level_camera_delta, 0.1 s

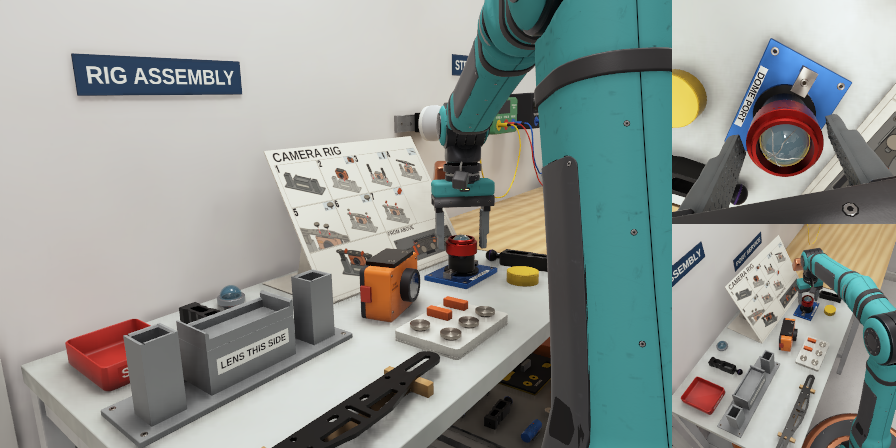R 231 253 956, -1 100 0, -100 -1 5, 70. Camera 323, -1 21 98, 100 5 0

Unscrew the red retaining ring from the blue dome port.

R500501500500572500500
